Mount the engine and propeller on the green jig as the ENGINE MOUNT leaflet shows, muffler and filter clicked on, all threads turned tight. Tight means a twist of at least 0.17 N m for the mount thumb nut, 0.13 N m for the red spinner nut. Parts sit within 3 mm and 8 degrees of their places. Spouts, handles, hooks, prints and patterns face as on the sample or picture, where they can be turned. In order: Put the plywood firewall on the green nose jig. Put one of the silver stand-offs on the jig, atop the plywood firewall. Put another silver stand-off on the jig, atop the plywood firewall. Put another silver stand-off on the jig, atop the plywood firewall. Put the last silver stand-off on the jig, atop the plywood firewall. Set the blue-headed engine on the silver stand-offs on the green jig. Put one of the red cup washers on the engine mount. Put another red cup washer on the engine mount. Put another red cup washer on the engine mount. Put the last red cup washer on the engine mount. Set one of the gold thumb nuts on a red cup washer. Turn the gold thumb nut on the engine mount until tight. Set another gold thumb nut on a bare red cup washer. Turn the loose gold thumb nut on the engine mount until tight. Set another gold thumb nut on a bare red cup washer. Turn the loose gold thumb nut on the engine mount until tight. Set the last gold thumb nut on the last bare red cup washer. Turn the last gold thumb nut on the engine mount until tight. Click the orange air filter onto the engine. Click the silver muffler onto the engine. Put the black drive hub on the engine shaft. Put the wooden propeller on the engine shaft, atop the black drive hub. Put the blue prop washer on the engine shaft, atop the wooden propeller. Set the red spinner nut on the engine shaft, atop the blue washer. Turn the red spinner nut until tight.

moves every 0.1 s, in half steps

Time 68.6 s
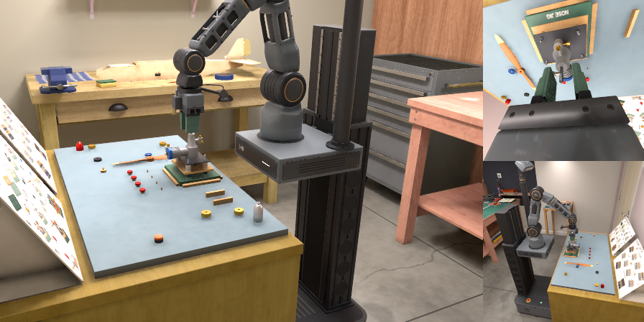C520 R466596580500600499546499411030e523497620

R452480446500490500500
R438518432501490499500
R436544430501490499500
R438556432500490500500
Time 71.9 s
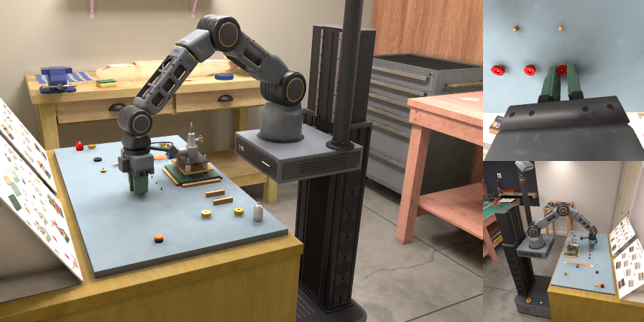C520 R436631545500600500559500420015e487529588

hold
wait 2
R500490500
R500482500
R501476501
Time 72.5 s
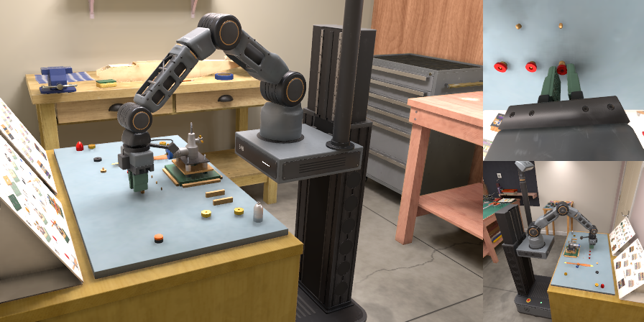C520 R436629545500600500559500420015e487528588

R504474504
R514462511500498500500
R530450521500494500500
R552450536500490500500
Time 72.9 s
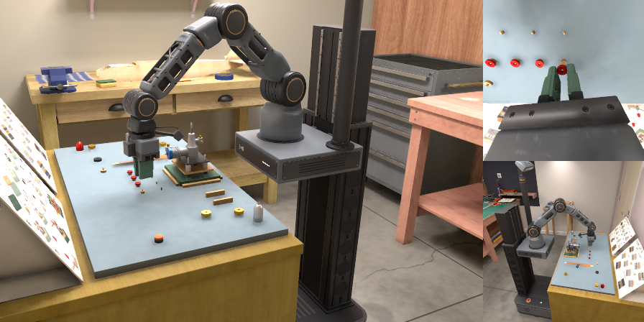C520 R440620548500600500562500421015e492521592

R566458547501484499500
R573466554501484499500
R575472555501484499500
R569478550501488499500
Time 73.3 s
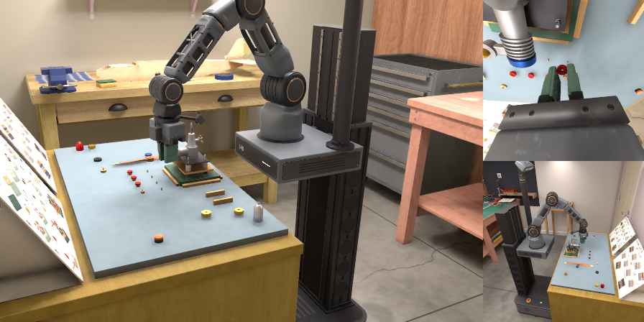C520 R456613560500600500571500429015e503508601

R559484543500492500500
R540496530
R524504518500498497500
hold
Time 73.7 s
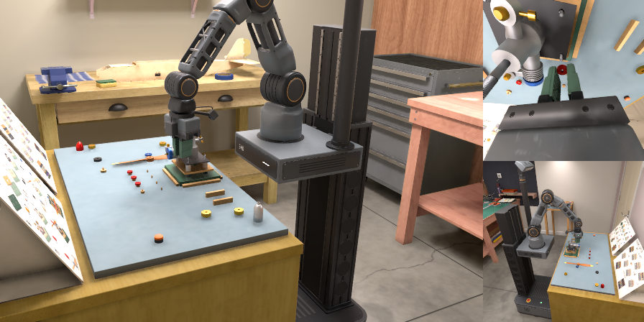C520 R463612565501600500573499431015e510504606

R501502501
hold
hold
R500500500
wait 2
R503502503
R504504507
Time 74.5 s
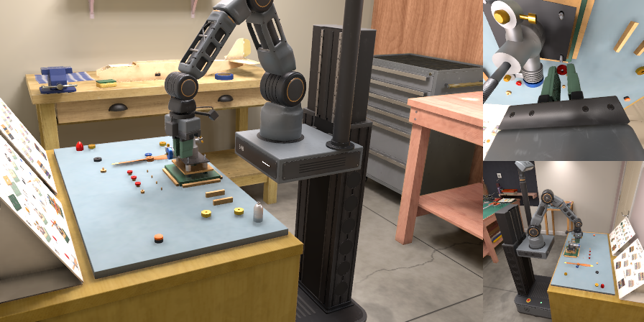C520 R464612565501600500572499431015e510503606

R504504507
R504506504
R503508503
R501510501
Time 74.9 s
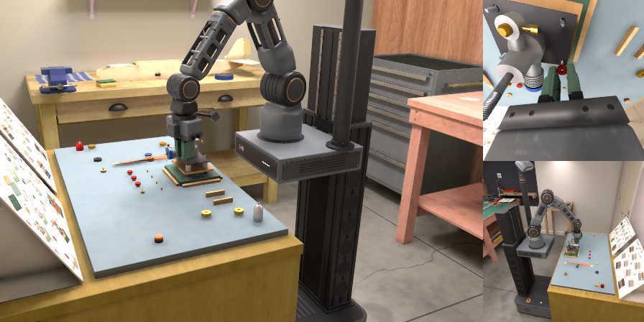C520 R464613567501600500572499431015e510503606

R500510500
R500510500
R500514500
R500518500
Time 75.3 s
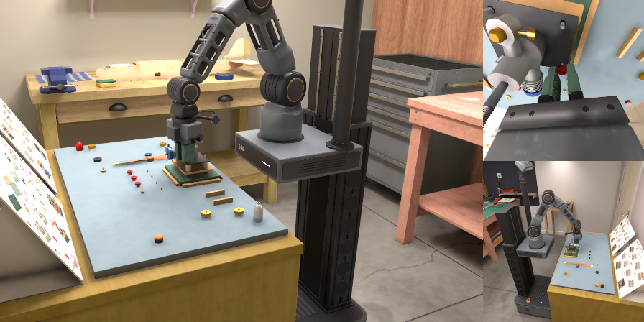C520 R464616567501600500572499431015e509504605

R500516500
R500510500
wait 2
R500500500500500500510
R500500500500500500506
hold
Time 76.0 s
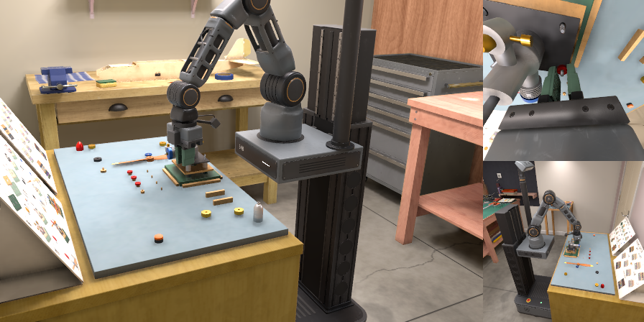C520 R464618567501600500572499431015e507505604

hold
hold
hold
hold
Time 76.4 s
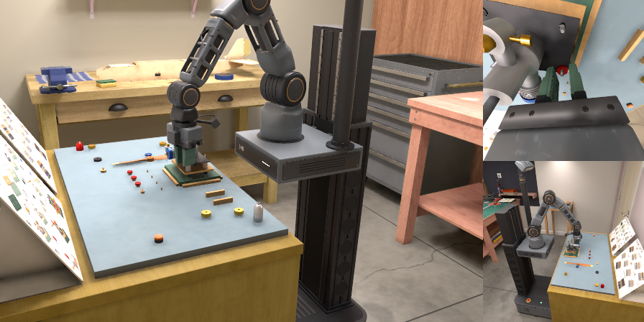C520 R464618567501600500572499431021e507505604

R500490500
R499476501500498500500
R493456499500492500500
R483442495500484500509
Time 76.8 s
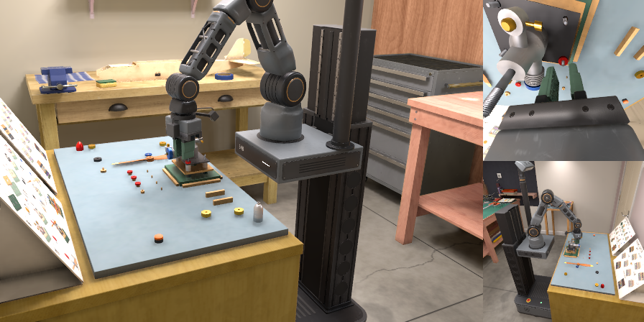C520 R463611566501600500575499434021e510504606

R459452485500466500500
R436476477500446500500
R422510472500440500500
R419536472500444500500
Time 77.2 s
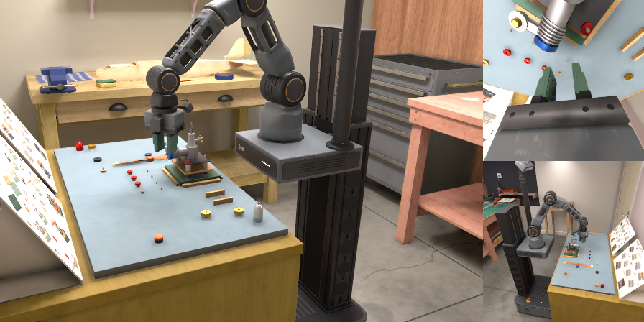C520 R450609561501600500594499467030e505506604

R420548473500454500500
R423552473500462503500
R434554476500474503500
R450554480499484501500
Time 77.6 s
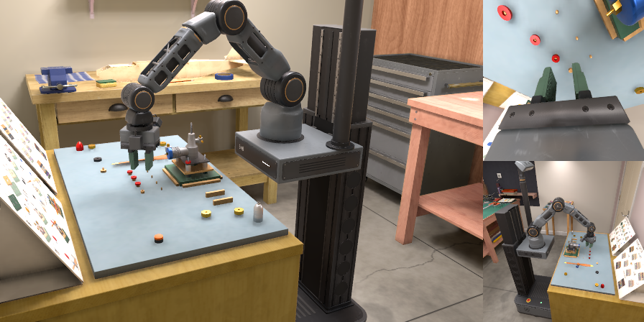C520 R434620555501600500600499492030e491519596

R472542489
R487528496499498501500
R496514499
hold
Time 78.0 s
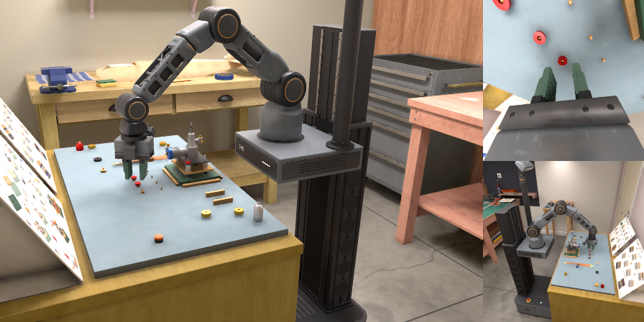C520 R432625554501600500600499494030e487524594

hold
hold
hold
R500508500
R501514501
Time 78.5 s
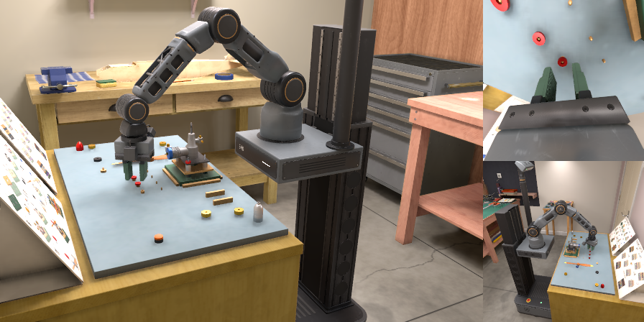C520 R432626554500600500600500494030e487524594

R501520501
R500522500
R500520500
R500514500
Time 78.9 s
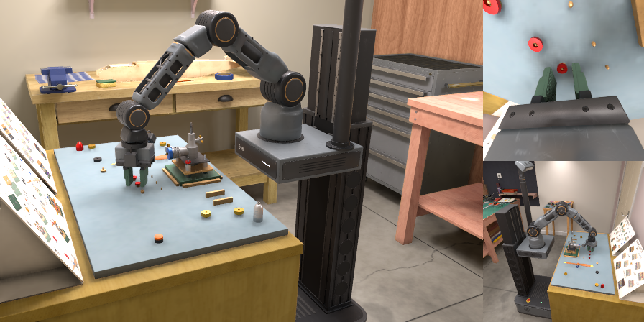C520 R432631555500600500600499494030e485526593

hold
hold
R500500500500500500470
hold
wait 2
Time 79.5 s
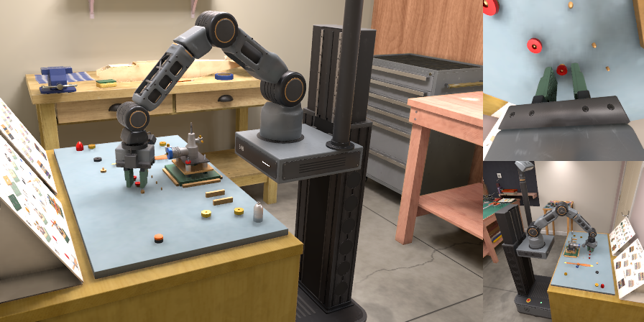C520 R432631555500600500600499494023e485527593

hold
hold
hold
hold
R500490500
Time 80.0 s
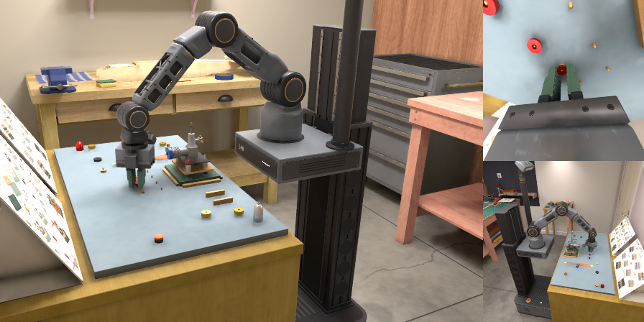C520 R432631555500600500600499494015e485527593

R500482500
R500474500
R504468501501498499500
R519448507501496499500
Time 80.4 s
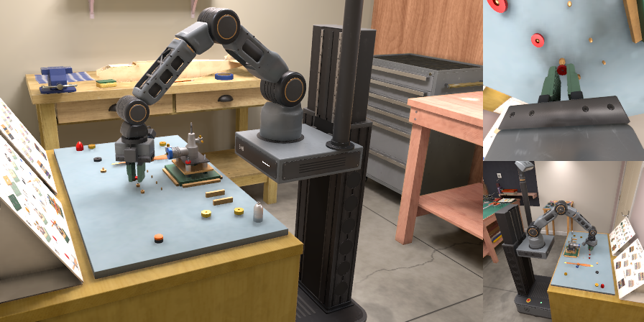C520 R432626555501600500600499494015e487524594

R534432514500494500500
R561432523500486500500
R584446531500480500500
R595462534500476500500
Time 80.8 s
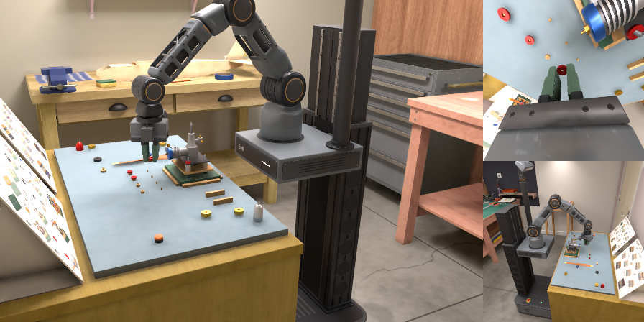C520 R444612559500600500600500504015e499511601

R601470536501474499500
R603476538501474499500
R600484538501476499500
R595498536501482499500
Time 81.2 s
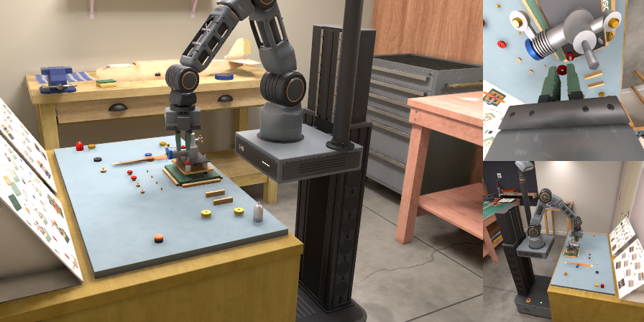C520 R466607568500600500597500522015e514501610

R583514530501488499500
R551526519500492497500
R523528508
R506518503500500500500
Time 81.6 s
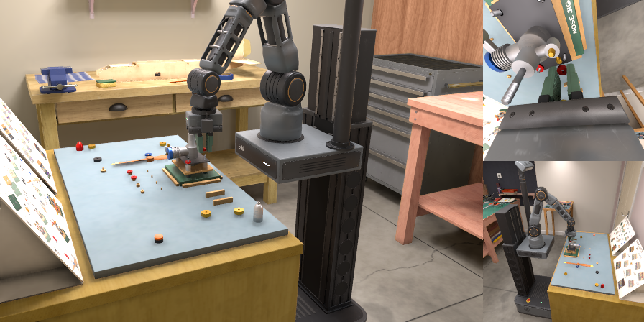C520 R478611572501600500596499528015e519499612

hold
hold
hold
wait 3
R500502503
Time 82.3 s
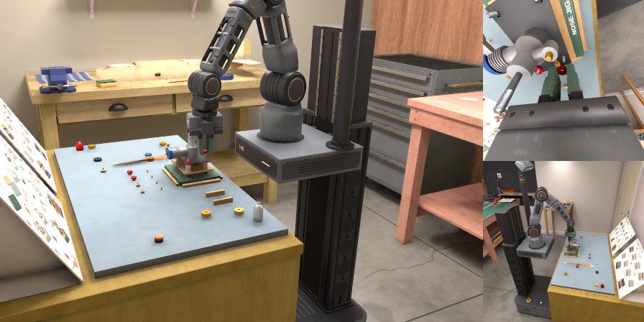C520 R478612572500600500596500528015e519499612

R502504507
R502506507
R502506507
R501508504
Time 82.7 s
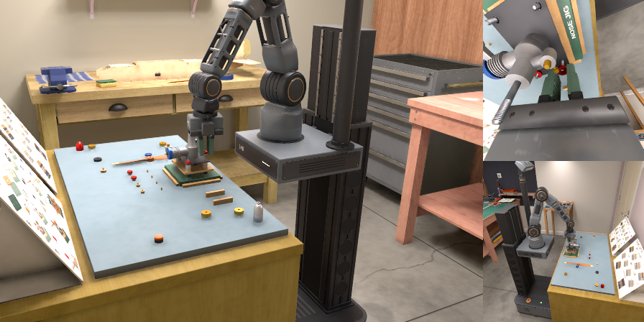C520 R478613574500600500596500528015e519499612

R500508500
R499508499
R500510500
R500514500
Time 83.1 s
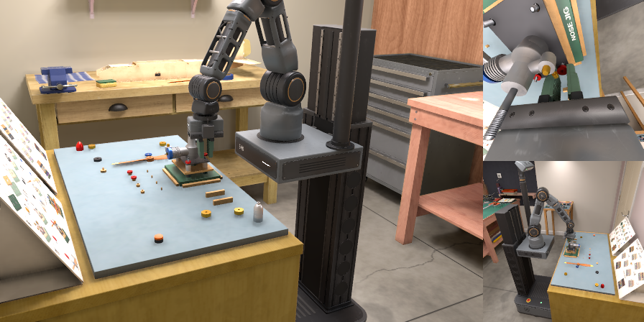C520 R478615574500600500596500528015e518499611

R500520500
R500516500
R500510500
hold
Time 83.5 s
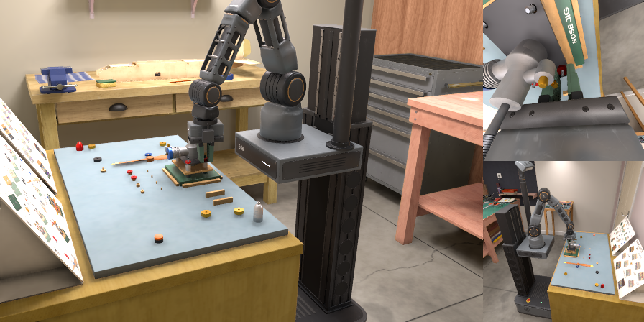C520 R478618574500600500596500528015e516501609

hold
R500500500500500500510
R500500500500500500507
hold
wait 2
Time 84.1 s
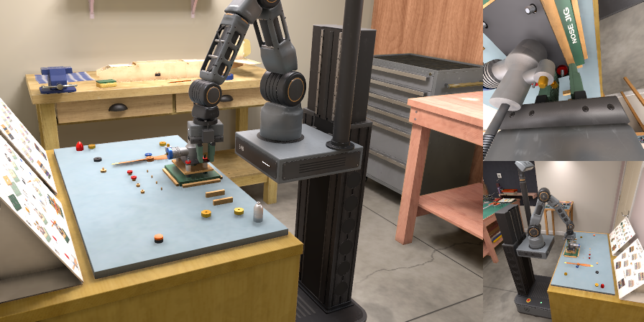C520 R478618574500600500596500528022e516501609

hold
R500498500
R500488500
R500472500
R499448501501504501500
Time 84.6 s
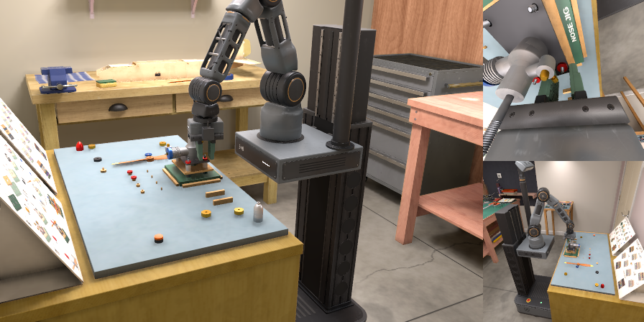C520 R478615574500600500596500528022e518500611

R497424503504506501500
R494406503507510501500
R489402503510516501500
R469412503518530501500
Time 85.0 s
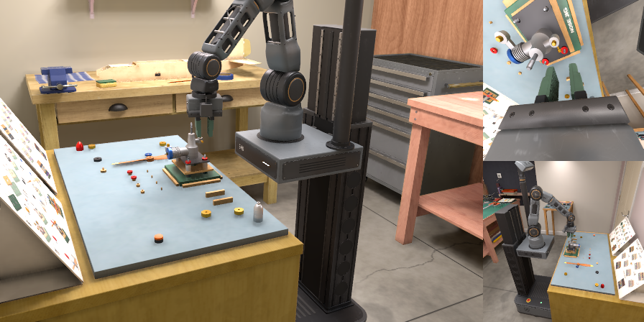C520 R477596574499600505598500521022e527496620

R445434505527544501509
R424482504531552499500
R412524502531552497500
R411550497530550495500
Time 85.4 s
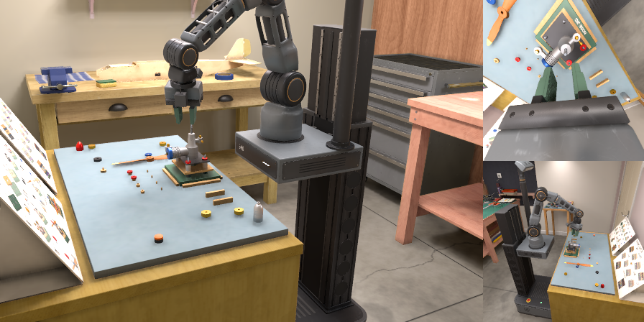C520 R462590575505597525599499485031e516500611

R415562496527544495500
R418566493523538494500
R416566492518534493500
R419568492515528493500
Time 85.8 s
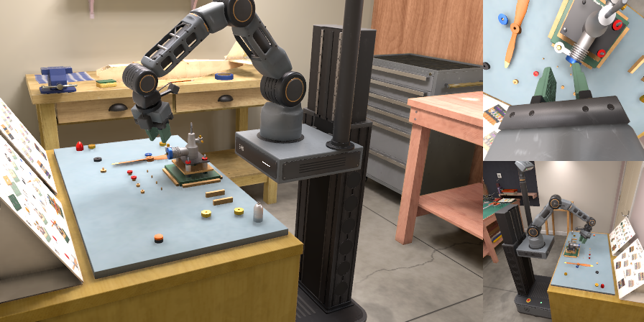C520 R444603573520590538590499456031e494516598

R423568493511522494500
R435570493507514496500
R448570494504508499500
R469556495503504500500
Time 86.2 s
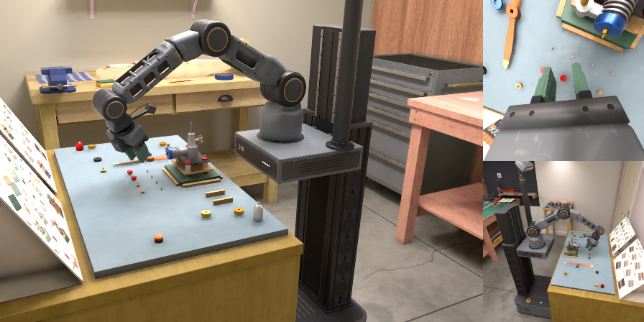C520 R430618571528587542584499446031e479535592

R487536499500502500500
R497518500
hold
hold
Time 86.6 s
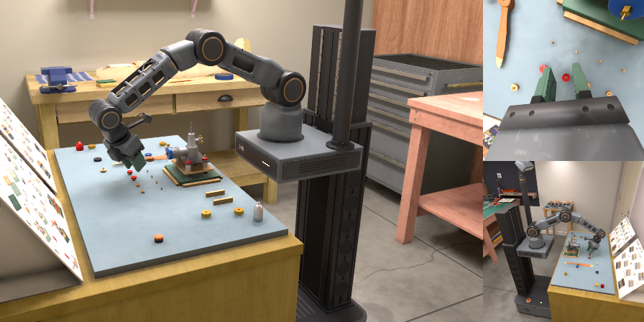C520 R429623571528587541583499445031e477539591

hold
hold
R500508500
R500516500
R500522500
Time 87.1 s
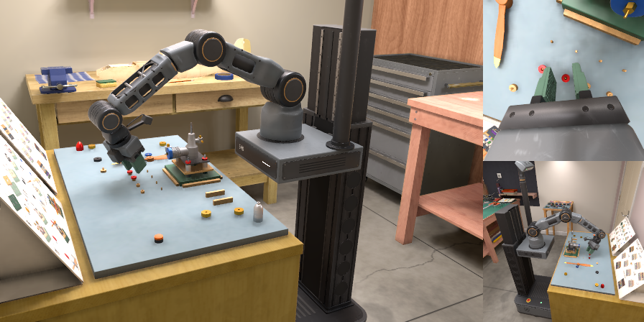C520 R429625571528587541583499445031e477540591

R500522500
R500520500
R500514500
hold
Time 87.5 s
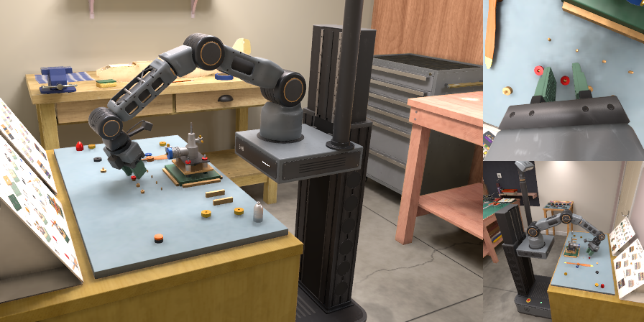C520 R429629571528587541583499445031e476542590

R500502500
R500502500500500500469
hold
hold
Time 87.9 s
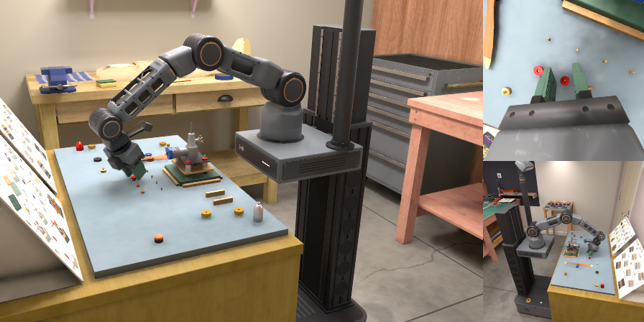C520 R429629571528587541583499445028e476543590

hold
hold
hold
hold
hold
